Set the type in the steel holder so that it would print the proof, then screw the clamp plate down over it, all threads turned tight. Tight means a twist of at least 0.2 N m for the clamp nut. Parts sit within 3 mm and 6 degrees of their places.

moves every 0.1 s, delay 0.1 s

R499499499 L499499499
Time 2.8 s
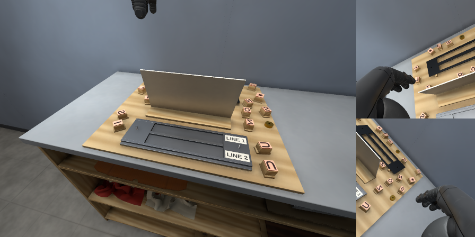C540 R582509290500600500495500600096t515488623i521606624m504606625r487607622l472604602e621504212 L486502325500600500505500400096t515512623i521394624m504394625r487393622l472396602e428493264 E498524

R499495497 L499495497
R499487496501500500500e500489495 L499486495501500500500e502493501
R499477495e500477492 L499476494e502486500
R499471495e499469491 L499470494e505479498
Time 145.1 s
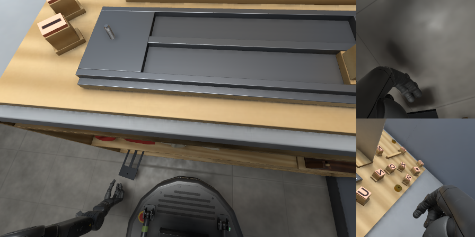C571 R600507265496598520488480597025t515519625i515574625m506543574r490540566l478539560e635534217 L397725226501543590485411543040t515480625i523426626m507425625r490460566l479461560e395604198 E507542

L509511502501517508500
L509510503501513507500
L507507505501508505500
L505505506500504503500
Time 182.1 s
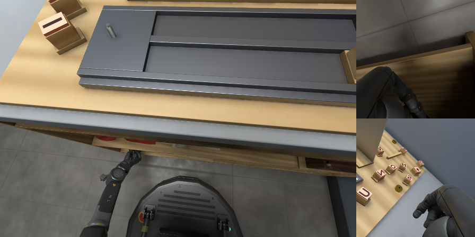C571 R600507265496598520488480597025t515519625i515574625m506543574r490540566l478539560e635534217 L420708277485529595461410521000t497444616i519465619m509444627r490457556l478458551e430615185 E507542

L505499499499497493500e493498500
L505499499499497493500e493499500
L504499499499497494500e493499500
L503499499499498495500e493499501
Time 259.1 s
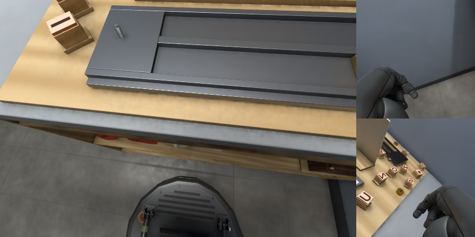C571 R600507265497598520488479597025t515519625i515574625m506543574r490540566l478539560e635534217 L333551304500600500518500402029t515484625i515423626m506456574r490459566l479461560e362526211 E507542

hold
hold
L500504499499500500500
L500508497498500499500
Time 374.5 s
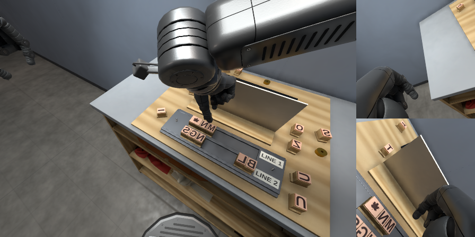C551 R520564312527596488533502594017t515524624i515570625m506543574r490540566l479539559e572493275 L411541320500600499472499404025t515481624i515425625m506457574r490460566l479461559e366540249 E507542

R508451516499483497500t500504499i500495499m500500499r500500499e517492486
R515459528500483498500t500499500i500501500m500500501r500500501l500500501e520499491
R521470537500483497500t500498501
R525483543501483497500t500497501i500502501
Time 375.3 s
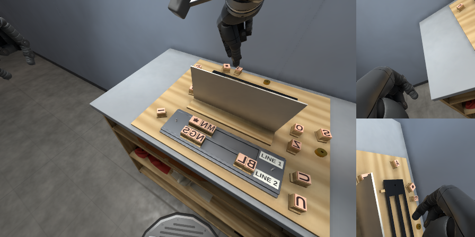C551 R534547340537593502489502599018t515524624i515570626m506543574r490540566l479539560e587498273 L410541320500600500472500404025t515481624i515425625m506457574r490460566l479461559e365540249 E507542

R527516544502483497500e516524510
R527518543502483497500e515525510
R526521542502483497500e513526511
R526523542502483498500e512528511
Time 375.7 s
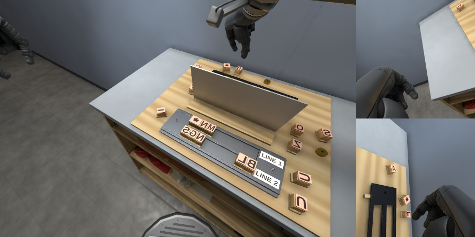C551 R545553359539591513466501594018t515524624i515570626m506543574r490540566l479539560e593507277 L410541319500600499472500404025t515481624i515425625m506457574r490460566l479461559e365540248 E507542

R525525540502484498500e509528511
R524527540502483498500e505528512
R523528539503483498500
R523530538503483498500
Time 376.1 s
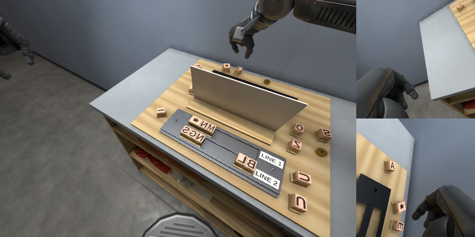C551 R555564377538590524445501583018t515524624i515570626m506543574r490540566l479539560e596518282 L410541319500600499472499404025t515481624i515425625m506457574r490460566l479461559e365540248 E507542

R522532535503484498500
R520533533503484498500
R516529527503487498500
R511523518503490498500
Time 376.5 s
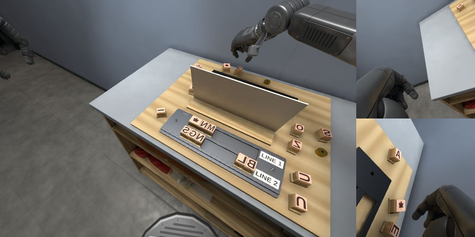C551 R563577392533588534428500569018t515524624i515570626m506543574r490540566l479539560e596533287 L410541319500600500472500404025t515481624i515425625m506457574r490460566l479461559e365540248 E507542

R507514509502494499500
R503506502
R501501499500499500500
hold
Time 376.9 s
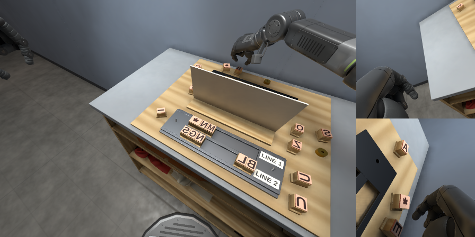C551 R565582396532587538423500564018t515524624i515570626m506543574r490540566l479539560e594540290 L410541319500600500472500404025t515481624i515425625m506457574r490460566l479461559e365540248 E507542

hold
R501507502
R502516504
R504521505
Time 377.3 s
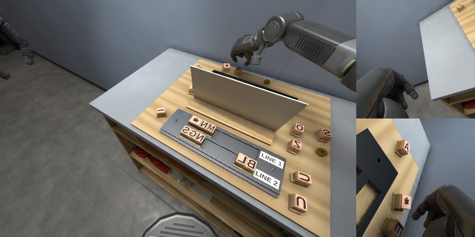C551 R565586397532587538423501563018t515524624i515570626m506543574r490540566l479539560e593542291 L410541319500600499472499404025t515481624i515425625m506457574r490460566l479461559e365540248 E507542

R505518504
R505513504e495506502
R503509503t500501500
R503504502t500506499i500495499m500500499r500500499l500500499
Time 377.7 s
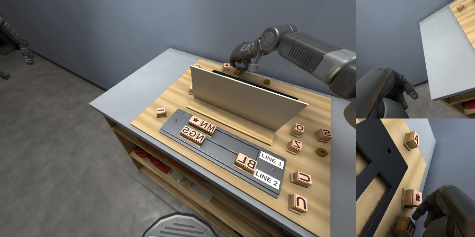C551 R567592399532587538423500564018t515524624i515570626m506543574r490540566l479539560e592545292 L410541319500600499472499404025t515481624i515425625m506457574r490460566l479461559e365540248 E507542

R502503500t500503500i499497500m500501500l500501500
Rt500504500i500495500
Rt500503500i500496500m500500501
Rt500501500i500498500
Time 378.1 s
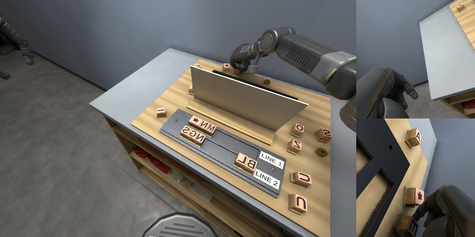C551 R567593399532587538423500563012t515528624i515566626m506544574r490540566l478540560e591546292 L410541319500600499472499404025t515481624i515425625m506457574r490460566l479461559e365540248 E507542

Rt500505499i500495499m500500499l501500499
Rt501509497i501491497m500500497r500500497l500500497
Rt501511497i502489497m500500497l501500497
Rm500500497r500500497
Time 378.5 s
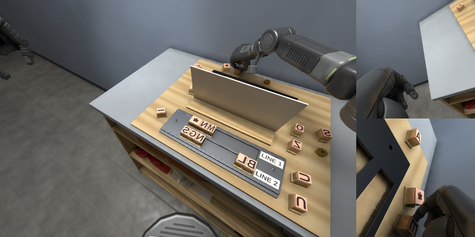C551 R567593399532587538423500563009t515530624i515564625m506544572r490540563l479540557e591546292 L410541319500600499472499404025t515481624i515425625m506457574r490460566l479461559e365540248 E507542

Rm500500497r500500497l501501498
R500497499i501490497m500500497l500500498
R500494499m500500497r500500497l500500498
R500487499m500500497r500501497l500500498
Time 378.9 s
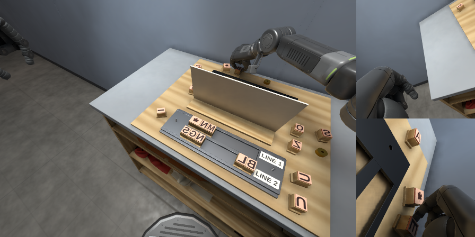C551 R567593399532587538423500563009t515530624i516564625m506544569r490540561l479540555e591546292 L410541319500600499472499404025t515481624i515425625m506457574r490460566l479461559e365540248 E507542

R501479497
R503471491501503500500t501511497m500500497r500501498l500501498
R505468482500508500500
R509471468500513500500
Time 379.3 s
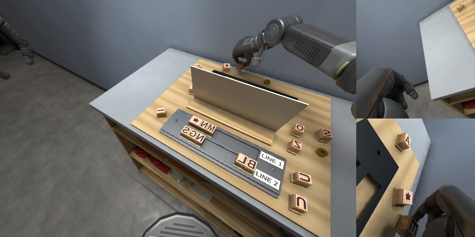C551 R568584397533586538425500566009t515530624i515564625m507544565r490541558l478541553e592542291 L410541319500600499472499404025t515481624i515425625m506457574r490460566l479461559e365540248 E507542

R512476455500518500500m500501498r499501499l500501498e533464469
R515480448500520500500e532466467
R516482446500522501500e527471467
R517485447499522501500r500501499e523478469
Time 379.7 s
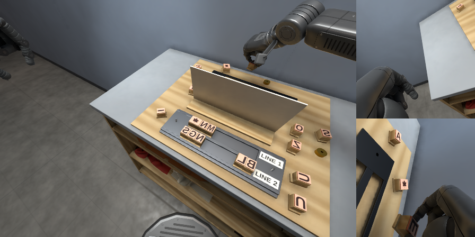C551 R573575379542586529443500582010t515530624i515564625m507545563r490542557l478542551e605529280 L410541319500600499472499404025t515481624i515425625m506457574r490460566l479461559e365541248 E507542

R517486447499522500500
R517486446499522500500
R518488446499522500500
R519489446499523500500e513489475
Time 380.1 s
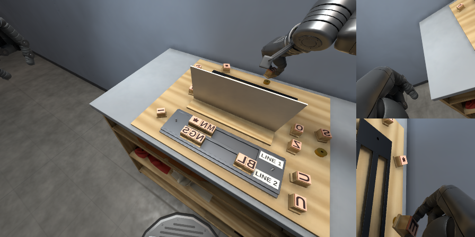C551 R581569355548586513474499597010t515530624i515564625m507545563r490543556l478542550e616521265 L410541320500600499472499404025t515481624i515425625m506457574r490460566l479461559e365541248 E507542

R519491446499523500500e511490476
R518493446499523500500e511493477
R518496445499524500500e511496478
R517499444499524500500e509497480
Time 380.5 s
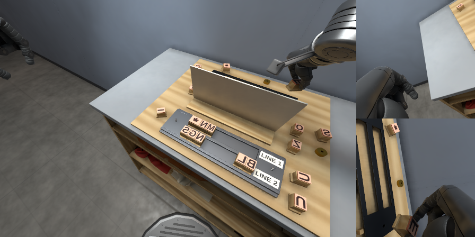C551 R588566335550587500502499600010t515530624i515564625m507545563r490543556l478542550e620518257 L410541320500600499472499404025t515481624i515425625m506457574r490460566l479461559e365541249 E507542

R515503444498524500500
R512506444498524500500
R509510445498525500500
R505514446499525500500e504503493
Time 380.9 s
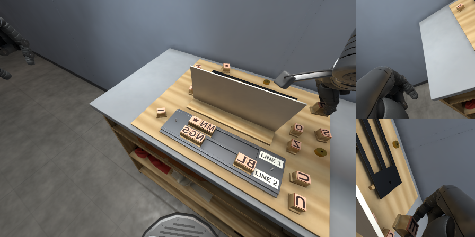C551 R593568312547587483535499594010t515530624i515564625m507545563r490543556l478542550e624519249 L410541320500600499472499404025t515481624i515425625m506457574r490460566l479461559e365541249 E507542

R501518446499525500500e502501496
R497521449498524500500e500500501
R495523455498522500500e495494505
R495523469498517500500e494494508
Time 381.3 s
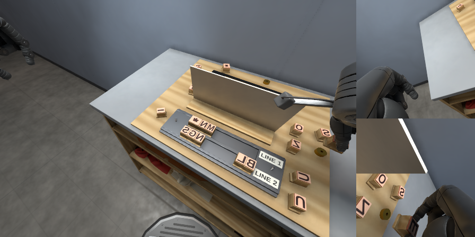C551 R593578288537587468567499574010t515530624i515564625m507545563r490543556l478542550e626519247 L410541320500600499472499404025t515481624i515425625m506457574r490460566l479461559e365541249 E507542

R497519483498511500500e496498509
R499512493
R500504498
hold
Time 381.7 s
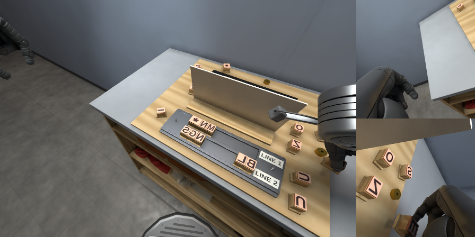C551 R592583283534586463574500568010t515530624i515564625m507545563r490543556l478542550e625519249 L410541320500600500472500404025t515481624i515425625m506457574r490460566l479461559e365540249 E507542

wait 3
R500500500
hold
R500500500
hold
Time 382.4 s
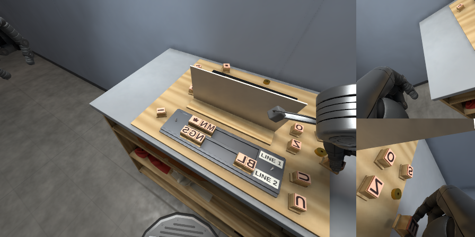C551 R592583284534586463574501568010t515530624i515564625m507545563r490543556l478542550e624519250 L410541320500600500472500404025t515481624i515425625m506457574r490460566l479461559e365540249 E507542

R501500500
hold
R501501500
R500507500
R500514500
R500517500
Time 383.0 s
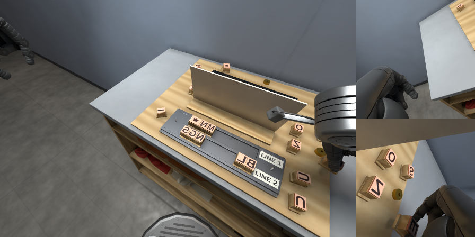C551 R592584284534586462574501568010t515530624i515564625m507545563r490543556l478542550e624519250 L410541320500600500472500404025t515481624i515425625m506457574r490460566l479461559e365540249 E507542

R500517500501501500500
R500514500
R500510500
R501505500
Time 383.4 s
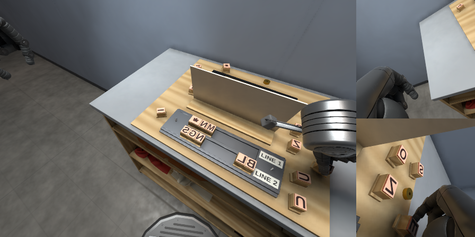C551 R592591284533587463574500567010t515530624i515564625m507545563r490543556l478542550e624522254 L410541320500600500472500404025t515481624i515425625m506457574r490460566l479461559e365540249 E507542

R501502499t501508498i501492498
Rt500503499i500497499
Rt500499500i500501500
Rt500499500i500501500
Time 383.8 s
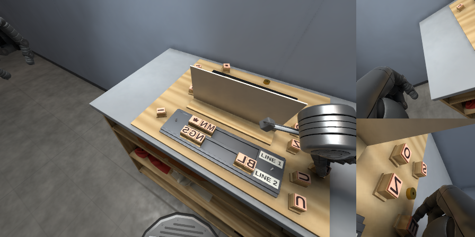C551 R592593284534587463574500567010t515529624i515564625m507545563r490543556l478542550e624523254 L410541320500600500472500404025t515481624i515425625m506457574r490460566l479461559e365540249 E507542

Rt500498500i500502500
Rt500498500i500502500
Rt500498500i500502500
Rt500498500i500502500m500499504r500500503l500499503
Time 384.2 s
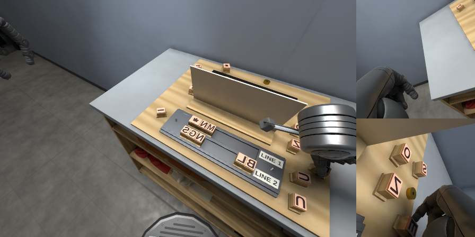C551 R592593284533587463574500567014t515527624i515567625m507545563r490543556l478542550e624523254 L410541320500600500472500404025t515481624i515425625m506457574r490460566l479461559e365540249 E507542

Rt500498500i500502500m500499506r500499504
Rm500500506r500498507l501498506
Rt500498500m500500503l500499503
Rm500500502r500500503l501498503
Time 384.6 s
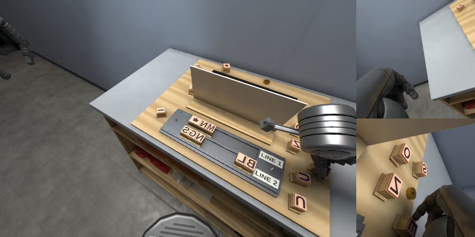C551 R592593284533587463574500567017t515525624i515570625m507544569r490541562l478540555e624523254 L410541320500600500472500404025t515481624i515425625m506457574r490460566l479461559e365540249 E507542

Rm500500502r500500502l501499503
Rm500500502r500500502
R500494500m500500502r500500502
R500485500m500500502l500500501
R500475504500495501500t500495500i500505500m500500502e501488487
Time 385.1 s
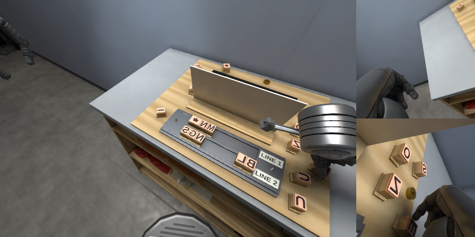C551 R591591284533587463574500567018t515524624i515570625m507544572r490541565l479539559e624522253 L410541320500600499472499404025t515481624i515425625m506457574r490460566l479461559e365540249 E507542

R499468511501487502500m500500502
R501464520502477503500
R506464528503469504500
R516466530503465505500
